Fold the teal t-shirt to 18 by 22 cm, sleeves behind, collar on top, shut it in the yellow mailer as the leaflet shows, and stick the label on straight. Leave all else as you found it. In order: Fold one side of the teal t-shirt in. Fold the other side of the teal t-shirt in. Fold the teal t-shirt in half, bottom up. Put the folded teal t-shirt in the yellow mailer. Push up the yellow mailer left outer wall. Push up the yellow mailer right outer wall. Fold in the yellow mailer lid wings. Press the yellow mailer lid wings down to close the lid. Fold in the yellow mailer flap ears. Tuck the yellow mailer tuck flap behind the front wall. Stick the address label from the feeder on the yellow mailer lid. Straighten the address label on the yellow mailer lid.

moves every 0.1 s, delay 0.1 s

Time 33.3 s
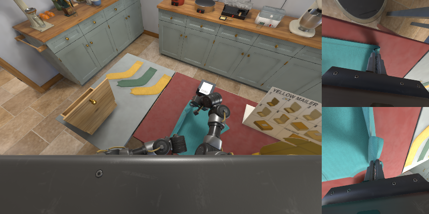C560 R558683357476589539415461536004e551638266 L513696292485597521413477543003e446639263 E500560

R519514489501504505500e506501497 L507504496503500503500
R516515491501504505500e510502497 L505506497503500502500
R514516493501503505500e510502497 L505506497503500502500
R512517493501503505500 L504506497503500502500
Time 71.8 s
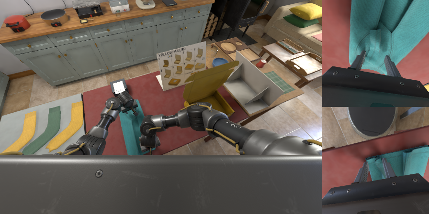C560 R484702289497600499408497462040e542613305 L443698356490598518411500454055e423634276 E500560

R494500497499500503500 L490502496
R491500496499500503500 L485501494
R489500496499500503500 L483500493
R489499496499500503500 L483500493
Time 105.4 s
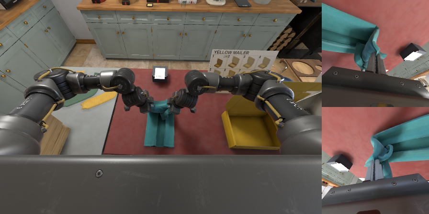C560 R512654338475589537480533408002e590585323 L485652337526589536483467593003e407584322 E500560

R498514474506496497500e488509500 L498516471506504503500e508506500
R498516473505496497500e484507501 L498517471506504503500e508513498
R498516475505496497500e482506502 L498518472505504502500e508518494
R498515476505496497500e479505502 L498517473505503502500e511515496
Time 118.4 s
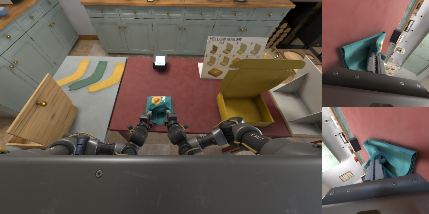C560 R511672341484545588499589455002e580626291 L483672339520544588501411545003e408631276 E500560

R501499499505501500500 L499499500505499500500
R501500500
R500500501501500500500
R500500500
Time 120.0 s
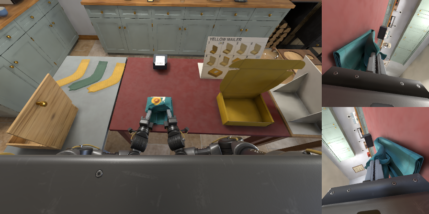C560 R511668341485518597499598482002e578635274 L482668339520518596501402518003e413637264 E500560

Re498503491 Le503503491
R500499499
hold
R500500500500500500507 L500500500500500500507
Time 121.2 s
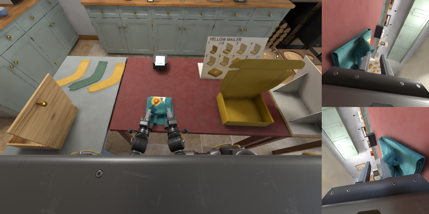C560 R512667339485514598499599485028e578638265 L482667337520515597500401515028e413638258 E500560

R502498482497500500500e506505476 L497498483498500500500e495502481
R502498481497500500500e506505475 L497498482497500500500e495502479
R503499481497500500500e505505474 L496498483497500500500e495502479
R503498482498500500500e504504474 L496499484497500500500e495501482
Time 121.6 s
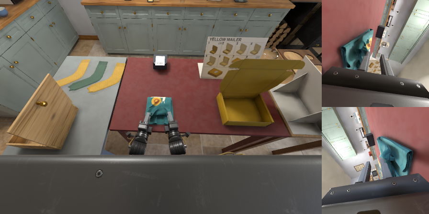C560 R513666332485519597499598481028e581640255 L481666331520519596500402519028e411639250 E500560

R502498482498500500500e503503474 L496498484497500500500
R502498482497500500500e503502473 L497498484497500500500
R502498482497500500500e502502473 L497498483498500500500
R502498483498500500500e502501474 L497499484498500500500e497500484
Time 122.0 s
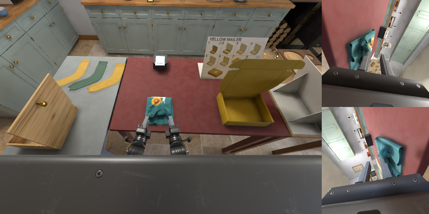C560 R513665326485522596499597477028e582641247 L480665325520522596500403522028e409639246 E500560

R502499489e501501483 L498499490e498500486
hold
R500500500
hold
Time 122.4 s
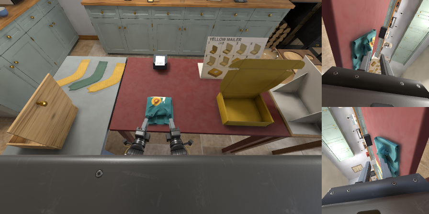C560 R514665322485523596500597476028e582641240 L479665321520523595501403524028e408639241 E500560

hold
L500500499
hold
R500499502497499501500 L499499501497500500500
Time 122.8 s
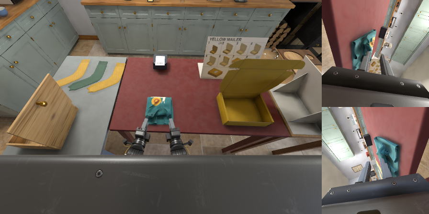C560 R514665322485523596500597476028e582641240 L479665321520523595500403524028e408639241 E500560

R500497504493499501500 L498496504493501500500
R501495507490498501500 L497494507490502499500
R500494508488497502500 L497494508489502498500
R500494510488497502500 L497494509488502498500
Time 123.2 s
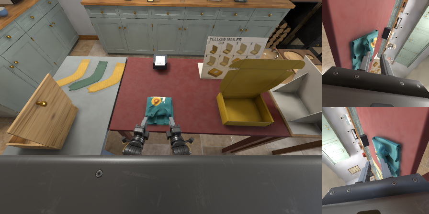C560 R514664324482533593499594466028e584641242 L478664323521533592500406534028e405638243 E500560

R500494511487497502500 L498494510487503498500
R500494512486497502500 L498494511486503499500
R500494513485497502500 L498495512485503499500
R500496514485497502497 L500495513485504498497
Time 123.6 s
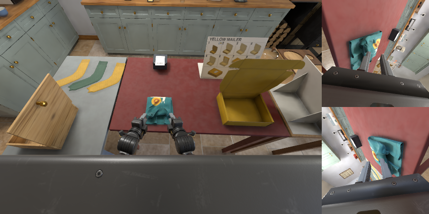C560 R514661329477552582498584446028e587640250 L477661328526552582500415553028e400635252 E500560

R500496515485497503500 L500495514485504498500
R499497514486497503500 L502496513486504498496e473474545
R500498511489497502500 L501498511488503498500e472471544
R499499510491497501500 L502499509490502498500e476471539
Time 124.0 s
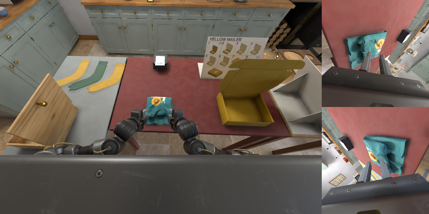C560 R514660334472564571497574433025e591637259 L477659332530564571501426567024e393629264 E500560

R500499509491498501500 L501500507491502499500e481472535
R498497509492498502500 L501500507492502499500e489475532
R499500508492499502500 L500502507491502499500e496481529
R498500509492499501500e453518477 L501502507491501498500e503485527
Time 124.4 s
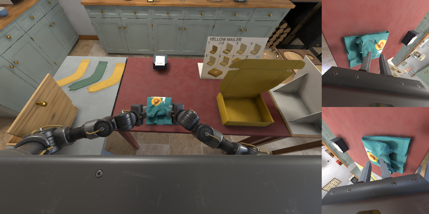C560 R513659338469571563498566424025e595635263 L477659336532571562501434575024e385619278 E500560

R499502508492499501500e438518477 L500502507491501499500e506487526
R500503503494499501500e461509491 L500502504493501499500e506491518
Re500498512 Le503496509
R502501500e524490525 L501501499
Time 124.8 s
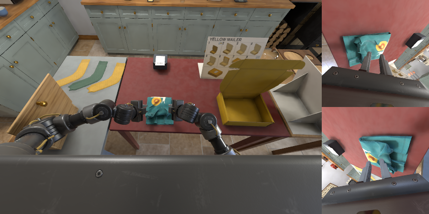C560 R514660341468577556497558419025e577641256 L477660339534577555501442581024e387613288 E500560

Re529487529
Re528484531
Re527482532
Re531476540
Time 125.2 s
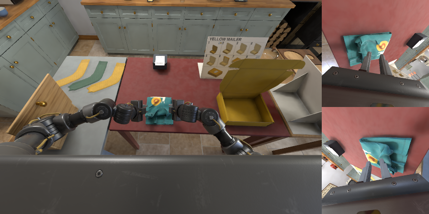C560 R513660341468577556497558419025e586637265 L477660339534577554501442582024e387613288 E500560

Re529473540
Re520476533
Re518473534
Re515472533
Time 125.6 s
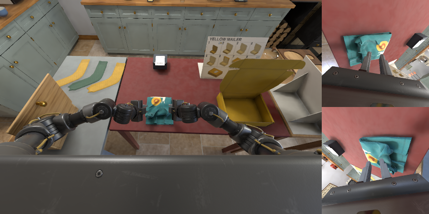C560 R513660341468577556498558419025e598627280 L477659339534577554501442582024e387613288 E500560

Re512471533
R498501505497499501500e503475531 L501501503497500500500
R496502513491499502500e489484527 L504502511492501499500
R494503520486499502500 L505503518487501498500
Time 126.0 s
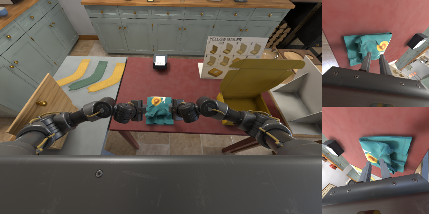C560 R513660343467579552497554416025e601615297 L478660341535579551501446584024e389612293 E500560

R492504522484499502500 L505504521484501498500
R489504523485499502497 L505504520484501498500
R488504522485499503500 L506504519485501498500
R488504522486499503500 L507505519486501498500
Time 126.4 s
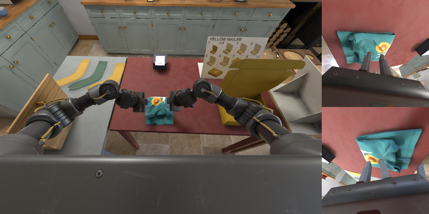C560 R509662352463587533497535406022e591610306 L480662349538587532501465594024e396606303 E500560

R489505522487499502500 L508505520487502498500
R488505522488499502500 L508505519488502499497
R489505521489499502500 L507505518489501499497
R491507516492499502500 L505507514491500499497
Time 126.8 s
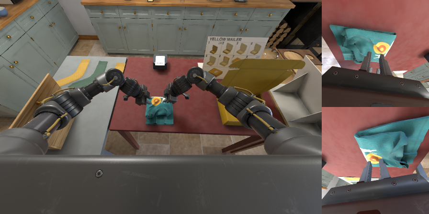C560 R504664361460590517498517401022e581604314 L483664357540590515502483598020e406601311 E500560

R495512508496500501500 L503512508
R498517502 L502516503
R500521500 L502520501
R500522501 L501521502
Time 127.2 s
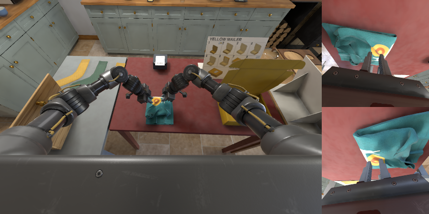C560 R502671364459590513498513401022e577604315 L484670359541591511502487599021e410602312 E500560

R500520501 L501520502
R499515501 L500515501
R499507500 L500507500
hold
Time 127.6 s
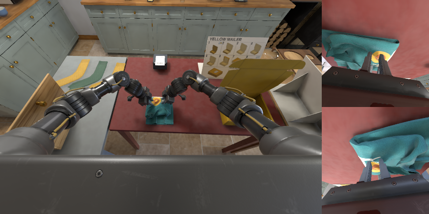C560 R502677364459590513498513401022e575606313 L484676360541591511502487599021e411605311 E500560

hold
hold
hold
hold
R501500494 L500499495
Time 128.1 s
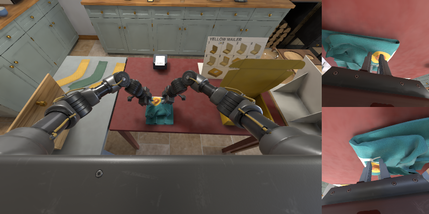C560 R502677364459590513498514401021e575606313 L484676360541591512502486599021e411605311 E500560

R502499488 L500499489
R503500485 L500500486501501499500
R503501484 L499501486
R502501484500499500500 L499501486500500500500
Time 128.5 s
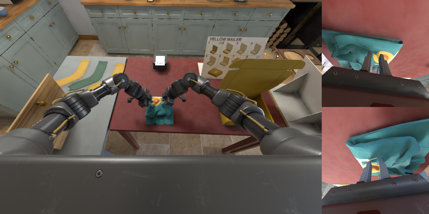C560 R503677360459590513498514401021e578608311 L484676356541590512502486599021e409606309 E500560

R501501485 L499500486
R502501485 L499501486
R502501485 L499501486
R501500485 L500501486
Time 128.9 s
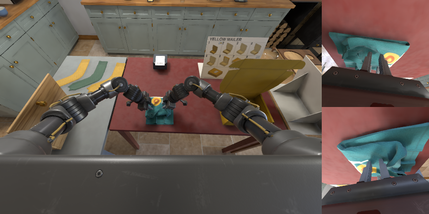C560 R504677353459590513498514401021e582611307 L484677350541590512502486599021e406609305 E500560

R501501485 L499501486
R502501485 L499501486
R502501484 L499501487
R502501484 L499501487
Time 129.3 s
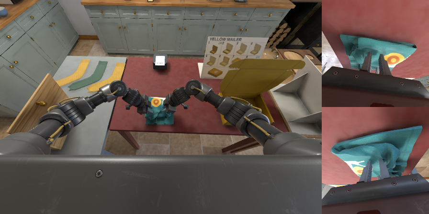C560 R504678347459590513498514401021e585614304 L483677344541590512502486599021e403610303 E500560

R502501484 L499501486
R503501485 L499501485
R503501484 L499501485
R504501484 L498501485
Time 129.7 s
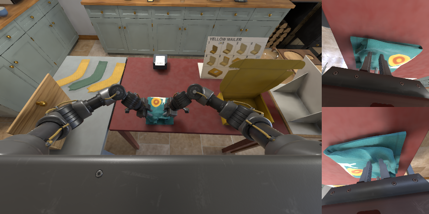C560 R505678341459590513498514401022e587615302 L483677339541590512502486599021e401612301 E500560

R504501483 L498501485
R504501483 L498501485
R504500483 L498501485
R504501483 L498501484
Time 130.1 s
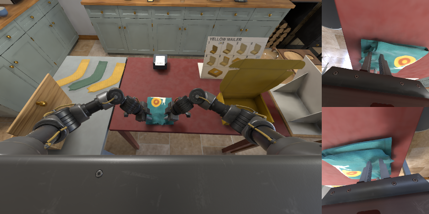C560 R507678335459590513498514401022e591617298 L482678333541590512502486599021e399613297 E500560

R504501483 L498500484
R504501483 L498500485
R504501483 L498501485
R505501483 L499501485
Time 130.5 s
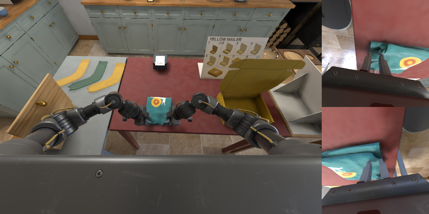C560 R509679327459590513498514401022e595620294 L481678326541590512502486599021e396615293 E500560

R505500484 L498501485
R504501483 L498501485
R504501484 L498501485
R504501483 L498501485
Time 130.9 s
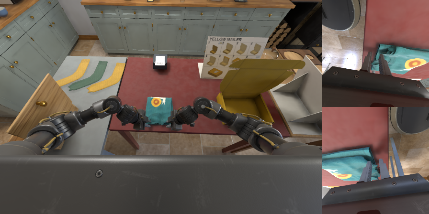C560 R511679320459590513498514401022e598621290 L481679320541590512502486599021e393616290 E500560

R505499484 L497499486
R509493490 L493493491
R515485496 L487485497
R519478500e519482511 L482479501
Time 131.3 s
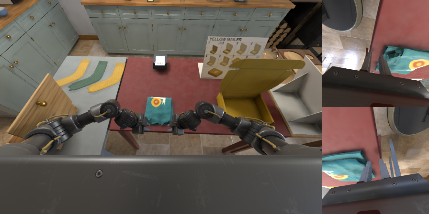C560 R514677315459590513498514401022e602620288 L478677315541590512502486599021e390615288 E500560

R521475500e523473517 L479476501
R521477500e523470518 L480477500
R518481500e520473515 L484481500
R511488500e512483509 L491489500
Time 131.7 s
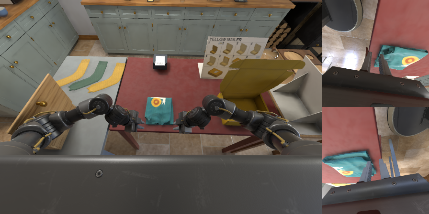C560 R522668314459590514498514401022e611610294 L470668315541590512502486599021e383609290 E500560

hold
hold
L500500500
hold
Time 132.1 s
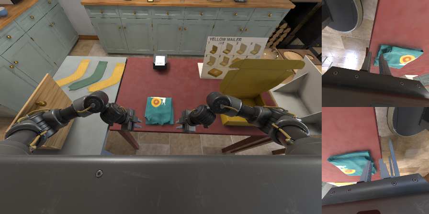C560 R524666314459590513498514401022e612608295 L469666315541590512502486599021e382608290 E500560

B504500500
B515500500
B526500500
B528500500
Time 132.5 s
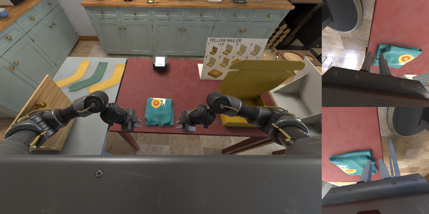C559 R524665315459590514498514401022e612608296 L469665316541590513502485599021e382608290 E500560

R500502504 B518500500
hold
hold
R499497494 L499497494 B493500500
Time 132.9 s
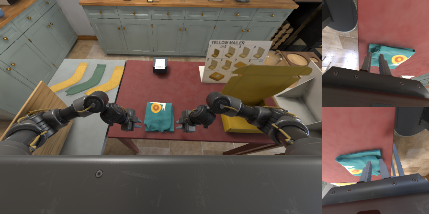C560 R524666314459590513498513401022e612608295 L468666315541590512502486599021e382608290 E500560

B488500500
hold
hold
hold
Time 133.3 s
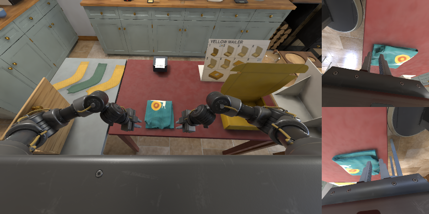C560 R524666315459590513498514401022e612608296 L469666316541590512502486599021e382608291 E500560

hold
hold
hold
hold
